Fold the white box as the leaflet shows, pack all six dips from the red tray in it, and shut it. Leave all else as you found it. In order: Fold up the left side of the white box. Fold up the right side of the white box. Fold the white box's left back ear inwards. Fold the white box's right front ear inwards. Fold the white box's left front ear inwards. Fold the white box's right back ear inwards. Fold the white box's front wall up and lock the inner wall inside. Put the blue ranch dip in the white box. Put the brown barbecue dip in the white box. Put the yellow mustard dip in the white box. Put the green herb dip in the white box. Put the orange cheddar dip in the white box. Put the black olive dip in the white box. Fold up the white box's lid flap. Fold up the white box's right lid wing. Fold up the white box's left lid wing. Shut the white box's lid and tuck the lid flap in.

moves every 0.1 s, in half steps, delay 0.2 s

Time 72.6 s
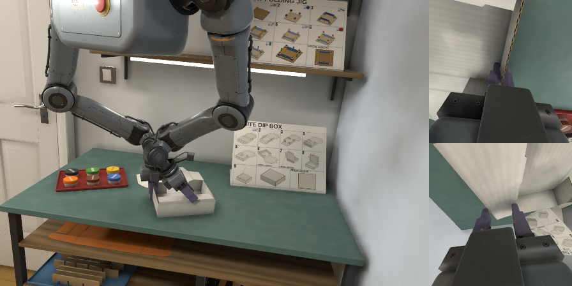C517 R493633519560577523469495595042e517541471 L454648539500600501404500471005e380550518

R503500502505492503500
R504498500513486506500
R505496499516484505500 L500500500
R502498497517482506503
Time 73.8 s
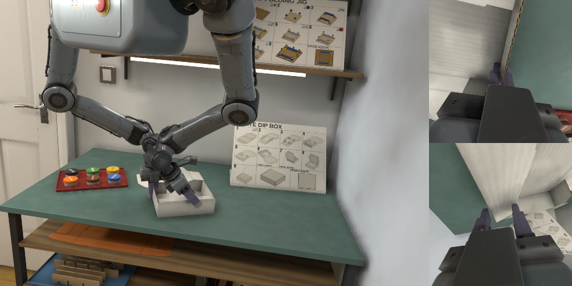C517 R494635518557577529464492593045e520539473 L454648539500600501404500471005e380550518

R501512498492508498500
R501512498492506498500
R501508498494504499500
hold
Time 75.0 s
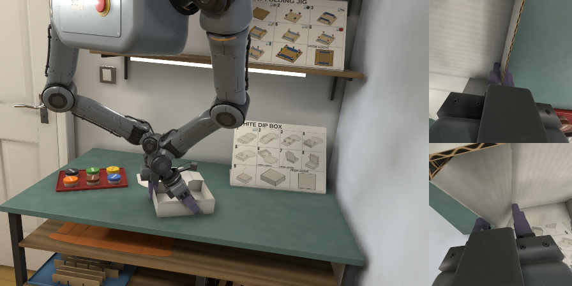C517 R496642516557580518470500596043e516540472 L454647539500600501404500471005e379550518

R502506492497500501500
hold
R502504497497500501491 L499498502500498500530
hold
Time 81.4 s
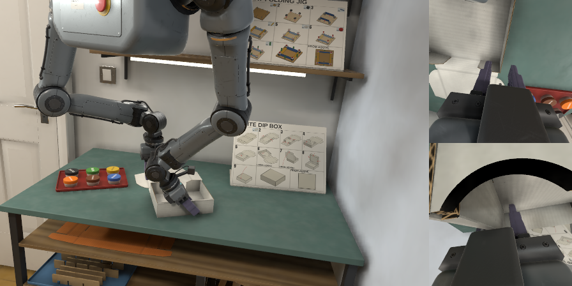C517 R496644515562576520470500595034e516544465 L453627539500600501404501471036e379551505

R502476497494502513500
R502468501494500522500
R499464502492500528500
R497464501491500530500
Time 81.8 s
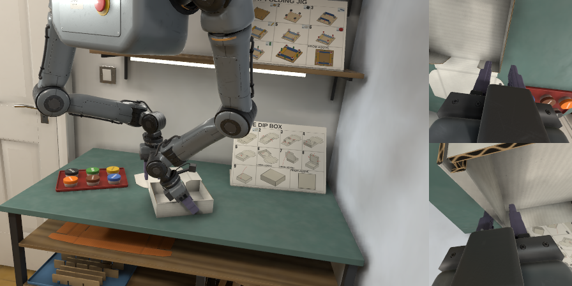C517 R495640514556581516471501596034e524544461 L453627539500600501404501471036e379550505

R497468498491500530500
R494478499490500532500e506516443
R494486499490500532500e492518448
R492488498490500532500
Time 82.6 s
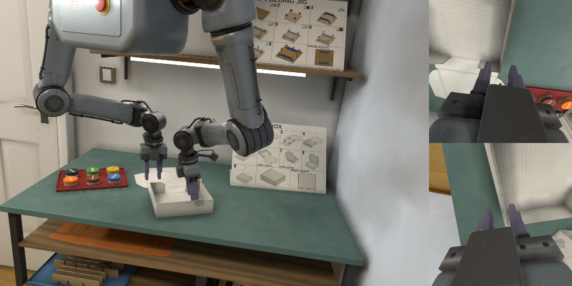C517 R493630514511599503470500595034e523550440 L453627539500600501404500471036e379551505

hold
R500500500
hold
L497502501500498500535
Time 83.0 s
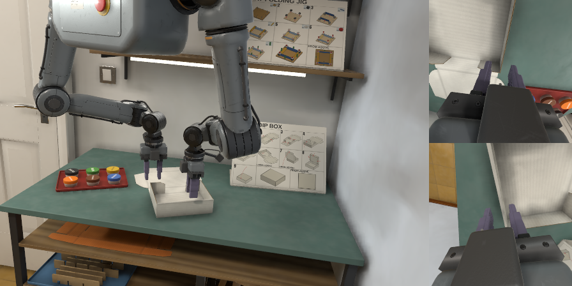C517 R492628513500600500470500595034e520551440 L453627539500600501404500471036e379551505

R504500498 L485502510500484500500
R509500494 L470500519500470500500
R511500490 L465500523500464500500
R513500489 L465502523500462500500
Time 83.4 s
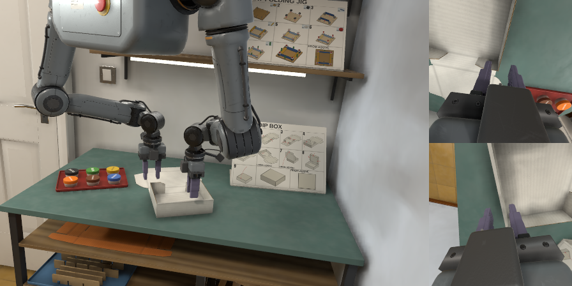C517 R493628513500600500470500595034e520551439 L449627541500600501409500459036e377550503

R516500489 L465502523500464500500
R517500487 L463500522500464500500
R518500485 L463500522500464500500
R521500485 L463502522500464500500
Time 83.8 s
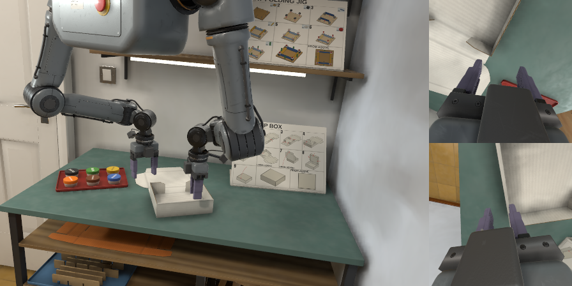C517 R496628510500600500470500595034e522551436 L441627546500600500424500435071e376550497

R522500483 L465502523500462500500e509500470
R522500483 L465500523500462500500
R523502481 L466500521500464500500
R522500483 L464500525500464500500
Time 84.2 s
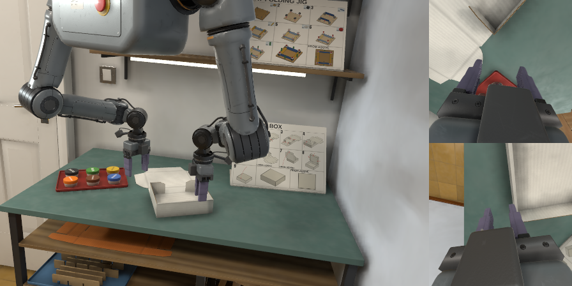C517 R501628506500600500470500595034e524551433 L433627551500600500446500416071e378550490

R521498485 L463502522500464500500
R522500483 L463502522499464502500
R522500483 L465500523499464502500
R524500484 L467500524502464501500
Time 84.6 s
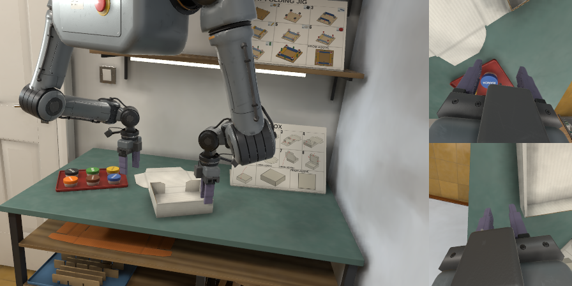C517 R506628503500600500470500595034e527550429 L425628556500600500471500404071e382550486

R522500483 L465500523502464501500
R522500483 L463500522500464500500
R521500485 L465500523500464500500
R517500487 L466502521500464500500
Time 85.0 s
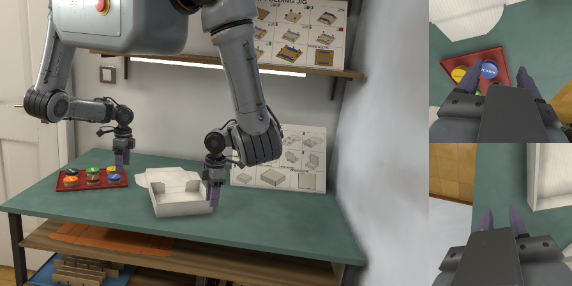C517 R511628499500600500470500595034e530549425 L416628562500600500503500400071e387551484

R514500488 L469506521500464500500
R513500489e502498485 L474512517500466500500
R512500491 L481522512500478500500
R510500492 L484532507
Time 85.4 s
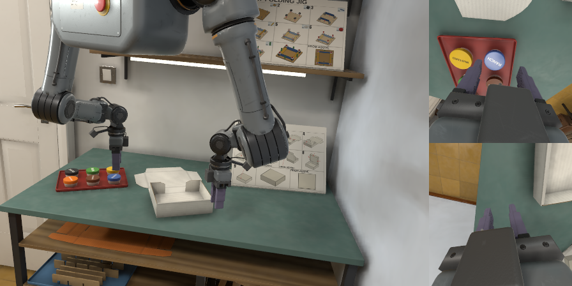C517 R514628496500600500470500595034e532548422 L411629566501600500527499404071e391551485

L491522506502498501500
hold
hold
hold
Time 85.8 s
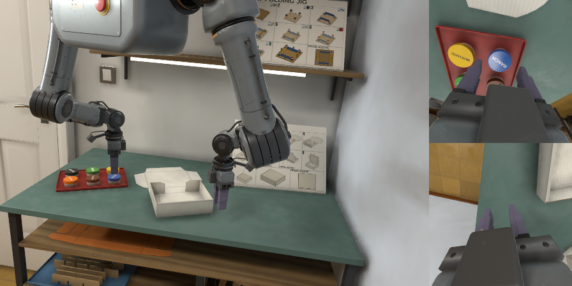C517 R516628495500600500470500595034e532548421 L408633567500600500531500405071e387551487

hold
hold
L504500500
L507502500
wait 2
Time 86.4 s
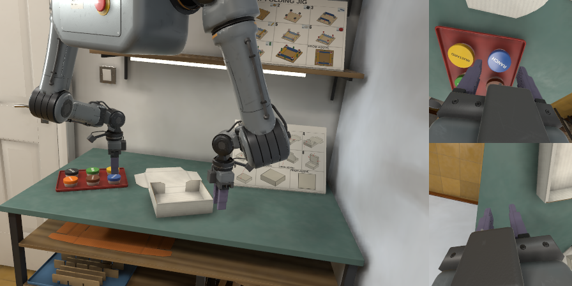C517 R516628495500600500470500595034e532548421 L409634567500600500531500405071e387551487

L496518502499502502497
L495536504
L495542504500500500500
L497540501
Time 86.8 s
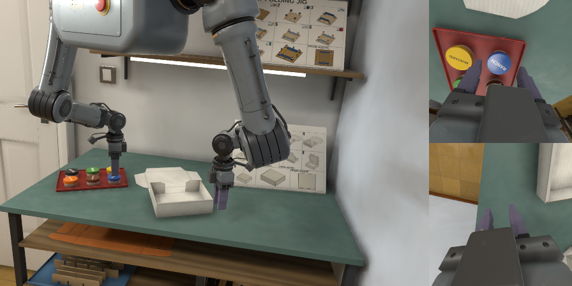C517 R516628495500600500470500595034e532548421 L409638568499600500530500405071e385551490

L500524500500500500497
L500508500500500500497
L501500503500500500497
L500500500500500500497
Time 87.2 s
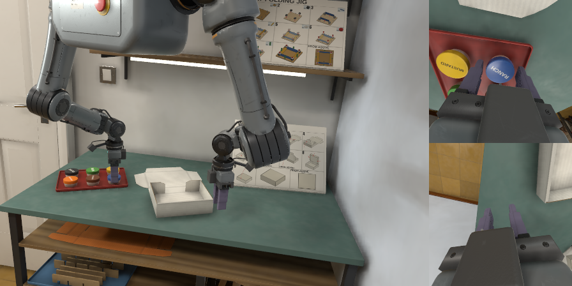C517 R516628495500600500470500595034e532548421 L408643568500600499530500405065e383551492

L500500500500500500497
L500500500500500500497
L500500500500500500497
L500500500500500500497
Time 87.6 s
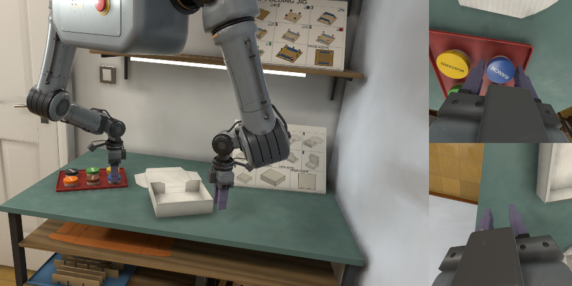C517 R516628495500600500470500595034e532548421 L408643568500600499530499405059e383551492

L500500500500500500497
L500500500500500500497
L500500500500500500497
hold
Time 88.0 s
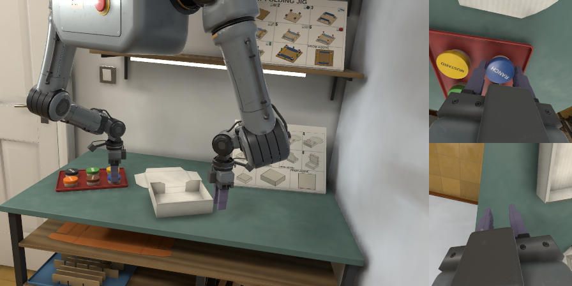C517 R516628495500600500470500595034e532548421 L408643568500600499530499405052e383551492

L500500500500500500497
L500500500500500500497
L500500500500500500497
L500494500500500500497
L500470500500500500497
L503442499
L516424493500500500497
L536422482
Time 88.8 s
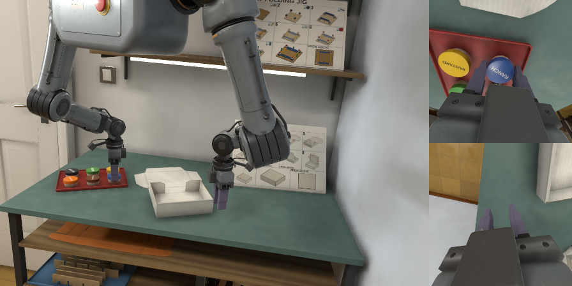C517 R516628495500600500470500595034e532548421 L408639568500600499530500405051e385551489

L566450472
L587482464
L596498457
L597502456
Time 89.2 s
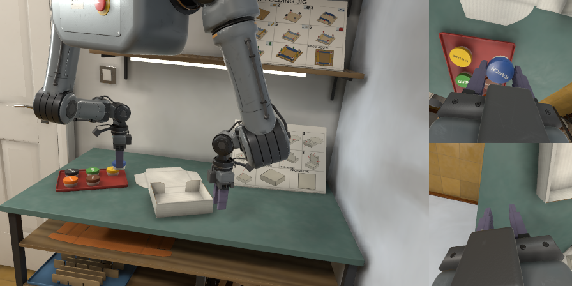C517 R516628495500600500470500595034e532548421 L422625562500600500530500405051e391551483

L599502457
L598500459
L598500459
L598502459
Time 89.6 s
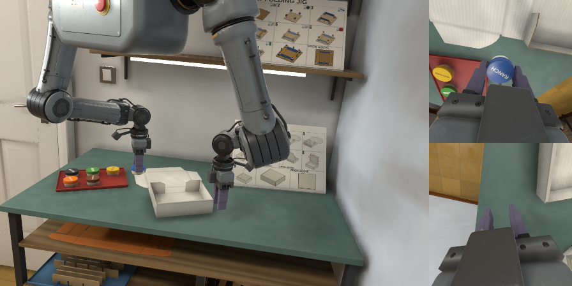C517 R516628495500600500470500595034e532548421 L444626552499600499530500405051e386551488

L596502458
L598500459
L598500459
L598500459
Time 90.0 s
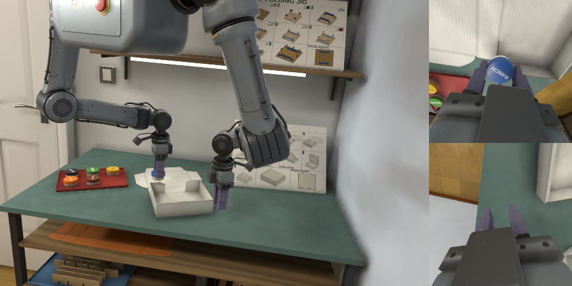C517 R516628495500600500470500595034e532548421 L463626544499600500530500405051e391553497

L598500459
L596500458
L589500461
L576500467
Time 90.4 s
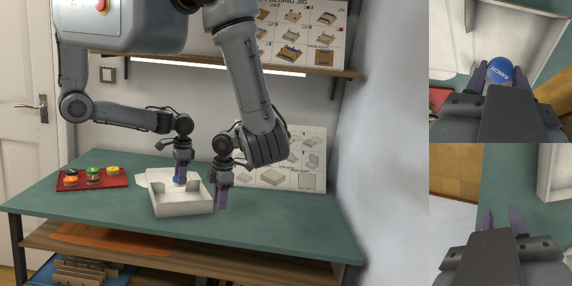C517 R516628495500600500470500595034e532548421 L484626535499600500530500405051e404554504

L544498482
L513498494
hold
hold
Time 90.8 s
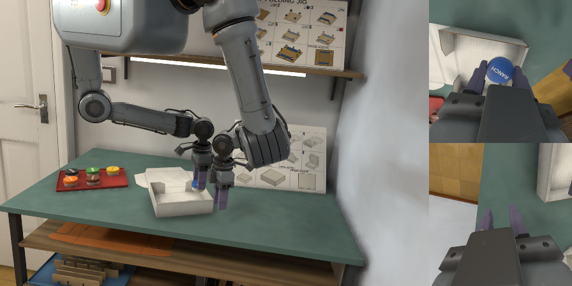C517 R516628495500600500470500595034e532548421 L498626529500600499530500405051e412554506

L501524505501498498500
L500550512
L499564509
L499566502
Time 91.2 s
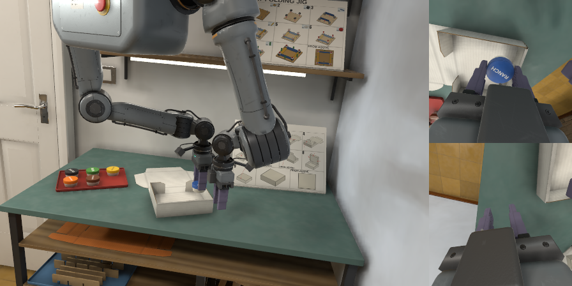C517 R516628495500600500470500595034e532548421 L498630530500600500531500405051e413553507

L501552498
L498532499501500498510
L499514502
hold
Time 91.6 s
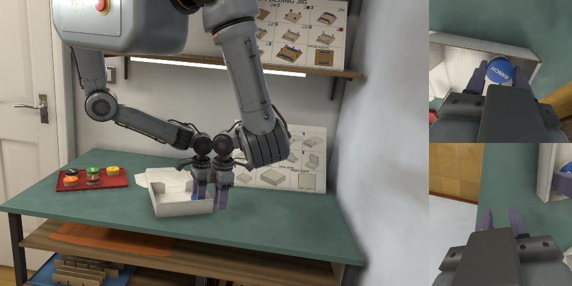C517 R516628495500600500470500595034e532548421 L498643530500600500531500405051e417553509

hold
hold
L500500500
hold
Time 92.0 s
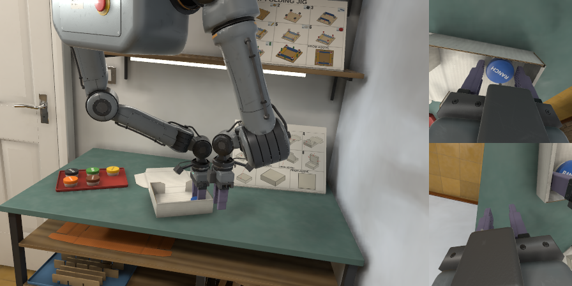C517 R516628495500600500470500595034e532548421 L497644530501600500531500405061e417553510

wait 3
L500492500
L500466500
L495440501499500502509
L475432506
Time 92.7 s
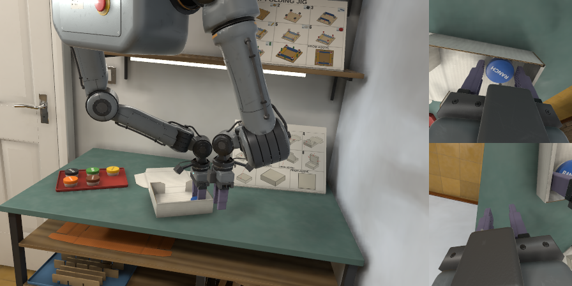C517 R516628495500600500470500595034e532548421 L498642530501600500531500405061e415553509

L453438511500500500500
L425462520
L407488526
L402500527
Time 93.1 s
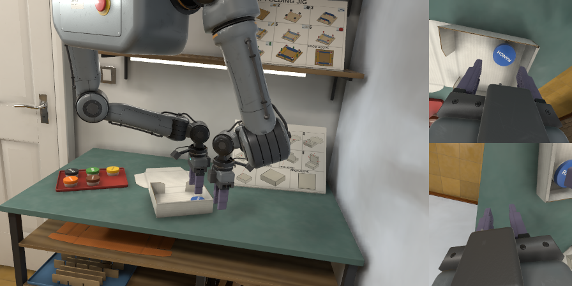C517 R516628495500600500470500595034e532548421 L490628532501600500531500405070e404554504

L402502527
L400502526
L399502528
L402500527
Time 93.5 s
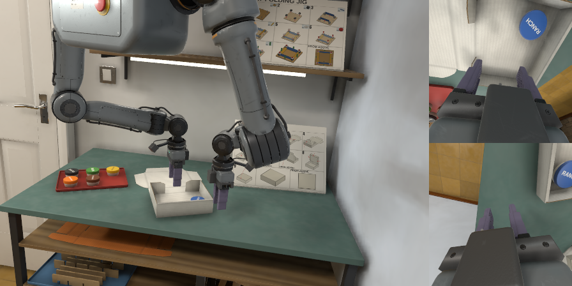C517 R516628495500600500470500595034e532548421 L468628538501600500531500405070e389553496

L402500527
L402502527
L402502527
L402500527
